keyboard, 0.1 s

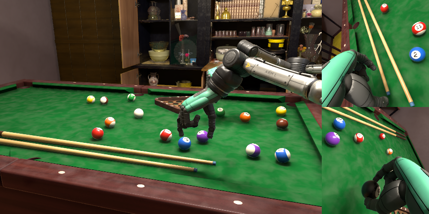R 201 277 1045, -19 97 15, -92 -12 -36, 23, tips 16 20 125, 16 71 125, 6 45 63, -10 43 56, -22 42 51. L 90 291 703, 1 100 0, 98 -1 -22, 42, tips 15 -8 125, 15 -86 126, 6 -44 74, -10 -40 66, -22 -39 60. Base. Camera 396, -1 29 96, 100 2 0

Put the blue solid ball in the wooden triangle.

R> x15 L> x1 B 3 -14 0.0
